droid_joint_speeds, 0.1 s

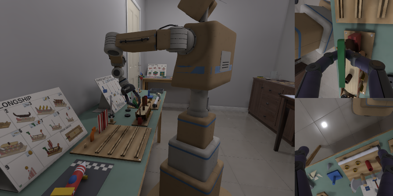R joints 145 52 -131 127 -75 27 67, 307 -352 314, 0 0 -100, 0 100 0, 126, tips 0 -74 146, 0 74 147. L joints 90 28 -114 83 -69 32 -5, 319 209 126, -44 -25 -86, 75 43 -50, 1, tips 0 8 145, 0 -9 146. Torso joints 532. Base. Camera -333 921 423, 60 -76 -25, -78 -63 2

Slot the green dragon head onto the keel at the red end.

[0.00, 0.00, 0.00, 0.00, 0.00, 0.00, 0.00, 0.00, 0.000, 0.000, 0.000, 0.000, 0.000, 0.000, -0.03, -0.08, -0.07, -0.16, -0.03, 0.14, -0.13, 1.00, 0.000, 0.000, 0.000, 0.000, 0.000, 0.000, 0.000, 0.000, 0.000, 0.00]
